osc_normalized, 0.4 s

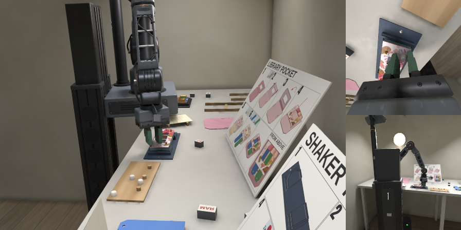R 85 -375 45, 0 0 -100, -94 -35 0, 21. Base. Camera 120 -1320 401, 3 96 -28, 100 -5 -5

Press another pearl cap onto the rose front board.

[-0.009, -0.037, 0.113, 0.000, 0.000, 0.000, 0.56, 0.000, 0.000, 0.000]
